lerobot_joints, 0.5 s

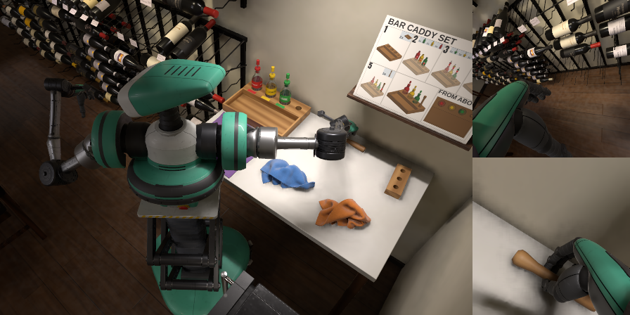R joints 62 100 -86 86 58 -25 58, 399 -693 20, 8 -5 -100, 74 -67 10, 13, tips 15 35 124, 23 62 125, 6 62 125, -10 40 60, -21 40 55. L joints -6 51 48 124 65 -95 3, 384 456 203, 0 0 -100, -100 0 0, 96, tips 15 12 123, 21 -106 124, 4 -106 125, -13 -107 122, -28 -104 102. Torso joints 236. Base. Camera -704 -238 1169, 64 3 -77, 3 -100 -1
{"right_j1.pos": 61.7, "right_j2.pos": 100.0, "right_j3.pos": -86.1, "right_j4.pos": 85.7, "right_j5.pos": 58.1, "right_j6.pos": -25.0, "right_j7.pos": 58.2, "right_grip.pos": 13, "right_thumb_x.pos": 14.8, "right_thumb_y.pos": 34.7, "right_thumb_z.pos": 124.1, "right_index_x.pos": 22.9, "right_index_y.pos": 62.3, "right_index_z.pos": 125.3, "right_middle_x.pos": 6.4, "right_middle_y.pos": 62.5, "right_middle_z.pos": 125.0, "right_ring_x.pos": -10.0, "right_ring_y.pos": 40.2, "right_ring_z.pos": 60.2, "right_little_x.pos": -20.9, "right_little_y.pos": 40.1, "right_little_z.pos": 54.6, "left_j1.pos": -6.1, "left_j2.pos": 50.7, "left_j3.pos": 47.6, "left_j4.pos": 124.4, "left_j5.pos": 65.0, "left_j6.pos": -95.3, "left_j7.pos": 2.9, "left_grip.pos": 100, "left_thumb_x.pos": 15.0, "left_thumb_y.pos": 12.0, "left_thumb_z.pos": 123.1, "left_index_x.pos": 21.1, "left_index_y.pos": -105.7, "left_index_z.pos": 124.2, "left_middle_x.pos": 4.0, "left_middle_y.pos": -106.2, "left_middle_z.pos": 125.3, "left_ring_x.pos": -12.6, "left_ring_y.pos": -106.9, "left_ring_z.pos": 121.5, "left_little_x.pos": -28.2, "left_little_y.pos": -104.4, "left_little_z.pos": 102.2, "t1.pos": 235.9, "forward.pos": 0.0, "left.pos": 0.0, "turn_left.pos": 0.0}

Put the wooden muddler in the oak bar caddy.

{"right_j1.pos": 67.6, "right_j2.pos": 107.0, "right_j3.pos": -86.6, "right_j4.pos": 96.6, "right_j5.pos": 56.4, "right_j6.pos": -31.4, "right_j7.pos": 59.2, "right_grip.pos": 0, "right_thumb_x.pos": 19.0, "right_thumb_y.pos": 67.4, "right_thumb_z.pos": 108.6, "right_index_x.pos": 20.6, "right_index_y.pos": 44.6, "right_index_z.pos": 118.6, "right_middle_x.pos": 5.4, "right_middle_y.pos": 45.8, "right_middle_z.pos": 117.2, "right_ring_x.pos": -10.0, "right_ring_y.pos": 41.1, "right_ring_z.pos": 57.3, "right_little_x.pos": -21.3, "right_little_y.pos": 40.9, "right_little_z.pos": 51.9, "left_j1.pos": -6.1, "left_j2.pos": 50.7, "left_j3.pos": 47.6, "left_j4.pos": 124.4, "left_j5.pos": 65.0, "left_j6.pos": -95.3, "left_j7.pos": 2.9, "left_grip.pos": 100, "left_thumb_x.pos": 15.0, "left_thumb_y.pos": 12.0, "left_thumb_z.pos": 123.1, "left_index_x.pos": 21.1, "left_index_y.pos": -105.7, "left_index_z.pos": 124.2, "left_middle_x.pos": 4.0, "left_middle_y.pos": -106.2, "left_middle_z.pos": 125.3, "left_ring_x.pos": -12.6, "left_ring_y.pos": -106.9, "left_ring_z.pos": 121.5, "left_little_x.pos": -28.2, "left_little_y.pos": -104.4, "left_little_z.pos": 102.2, "t1.pos": 236.1, "forward.pos": 0.0, "left.pos": 0.0, "turn_left.pos": 0.0}
